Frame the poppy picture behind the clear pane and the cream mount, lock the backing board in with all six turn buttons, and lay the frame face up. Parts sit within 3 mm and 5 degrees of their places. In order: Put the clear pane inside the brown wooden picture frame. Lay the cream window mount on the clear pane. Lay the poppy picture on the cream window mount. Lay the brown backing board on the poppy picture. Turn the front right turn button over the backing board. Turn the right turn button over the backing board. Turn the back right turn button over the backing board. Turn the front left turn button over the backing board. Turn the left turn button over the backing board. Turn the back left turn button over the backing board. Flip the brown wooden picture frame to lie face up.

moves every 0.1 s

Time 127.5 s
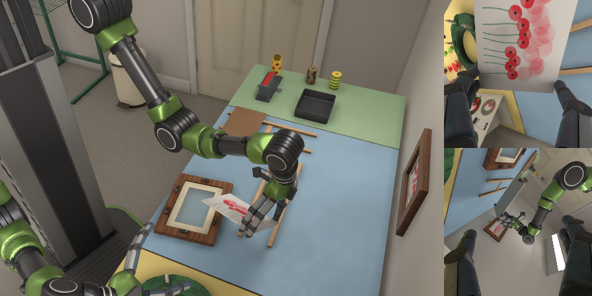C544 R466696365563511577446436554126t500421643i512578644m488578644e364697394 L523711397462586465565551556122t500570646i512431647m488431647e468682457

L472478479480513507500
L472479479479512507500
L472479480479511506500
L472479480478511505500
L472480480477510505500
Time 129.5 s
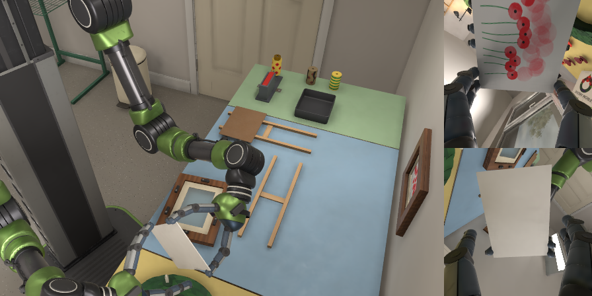C544 R466696365563511577446436554126t500421643i512578644m488578644e364697394 L481684365428507431556565448122t500570646i512431647m488431647e450694468

L497499500498500500500
hold
hold
hold
hold
R504500506t500501501i500499501m500499501 L500499500
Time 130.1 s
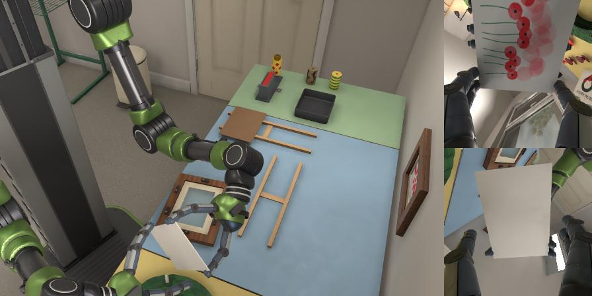C544 R466696365563511577446436554126t500421643i512578644m488578644e364697394 L481684365428506431556564448122t500570646i512431647m488431647e450694469

R509500512499499500500 Lt500489503i500510503m500511503
R512501516
R512501516t500507502i500495502m500495502 L499499501
R508501512t500509501i500494501m500494501
Rt500507501i500494501m500494501
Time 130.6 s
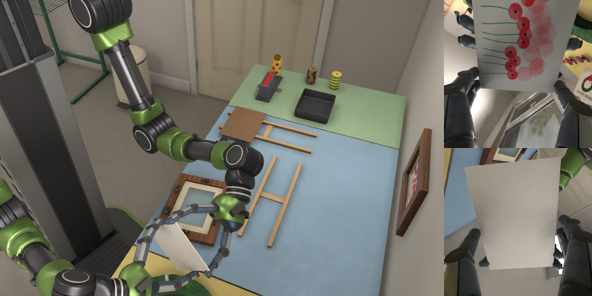C544 R471696370563511577445436554126t500427646i512574646m488574646e365697395 L481684365428506431556564448122t500570646i512431647m488431647e450694468

Rt500505500i500494500m500494500
R500499502t500499500i500495500m500495500
Rt500502501i500499501m500499501
Rt500507503i500496502m500497502
Rt500513504i500493503m500494503
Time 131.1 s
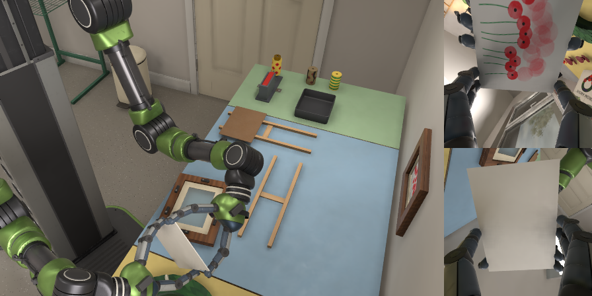C544 R471697371563511577445436554125t500428645i512570647m488570647e365697395 L481684365428506431556565448122t500571646i512431647m488431647e450694469

Rt500514504i500490503m500490503 Lt500492503i500507502m500508503
Rt500513503 Lt500497501i500502501m500503501
Lt500501500i500499500m500499500
Lt500502500i500498500m500498500
Lt500503500i500497500m500497500
Lt500504499i500496499m500496499
Lt500506498i500495498m500494498
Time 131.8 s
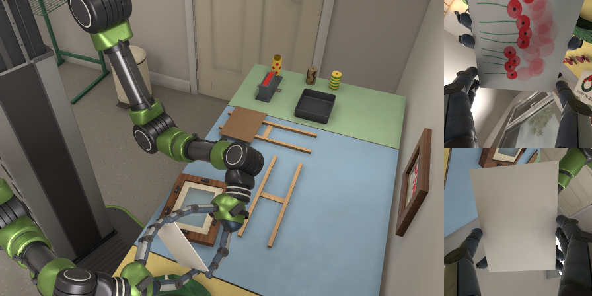C544 R471697371563511577445436554122t500430646i512570647m488569647e365697395 L481684365428506431556565448126t500574645i512427647m488428647e450694469

Li500495498
hold
hold
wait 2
L507499510
R498499499 L515499520502500499500
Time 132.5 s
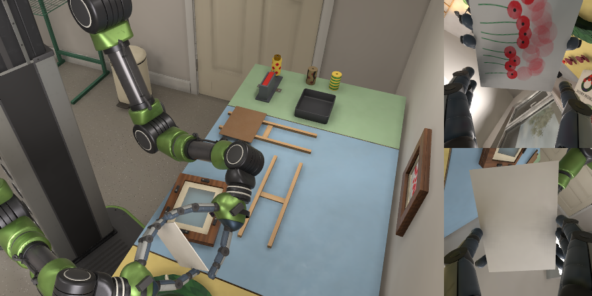C544 R471697371563511577445436554122t500430646i512570647m488569647e365697395 L481684366428506431556565448126t500579644i512422645m488423645e450694469

R492498491499500500500 L520503536507500495500
R486495486497499500500 L519508549512500491500
R487492495491497500500 L515513557517499488500
R492489511484495501500 L512515560519499486500
R499487525479494501500 L510516561521499485500
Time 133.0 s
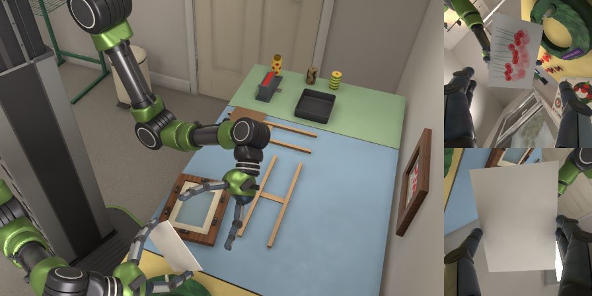C544 R468695369561518577444440557122t500430646i512570647m488569647e365697395 L489688383431525433564565458126t500579643i512422645m488423645e450695474

R503486534476493501500 L510517562522499485500
R505486537475492501500 L510517562522499485500
R506486538475492501500 L510517562522499485500
R506487538475492501500 L509517561522499485500
R505489538475492501500 L509517561522499485500
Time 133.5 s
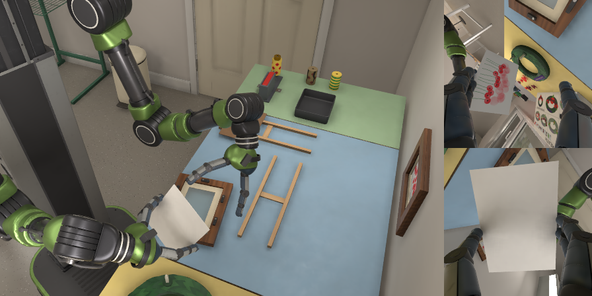C544 R470691383552545573439460568122t500430646i512570647m488570647e367697399 L494696408441557443578559478126t500579643i512422645m488423645e448697479

R505492539476491501500 L509517561522499485500
R505496539476491501500 L509518561523499485500
R505501539476490502500 L509518561523499485500
R506505539476489503500 L509518560523499485500
R506509539477489503500 L508518560522499485500
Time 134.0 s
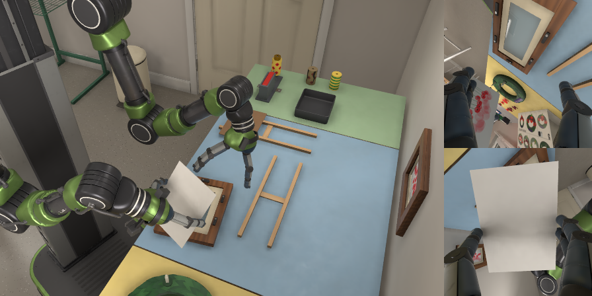C544 R473691399540571558430484569122t500430646i512570647m488570647e371697404 L500704435459584465590543496126t500579643i512422645m488423645e443699483

R506513540477488504500 L508518560522499485500
R505518540478487504500 L508519560522499485500
R505522540478487505500 L509519561523499485500
R505527539479486506500 L509519560523499484500
R506530539479486506500 L509519560523499484500
